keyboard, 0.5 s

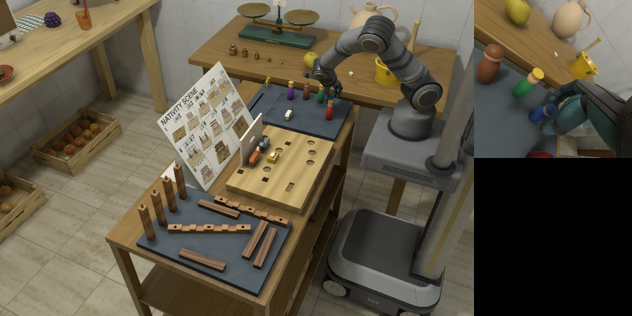R 341 976 1432, 0 100 0, 73 0 68, 44, tips 13 11 104, 18 68 105, 3 68 105. Base. Camera 1052, -3 67 74, 100 5 0

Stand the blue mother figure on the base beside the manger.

> f20 s1 x1
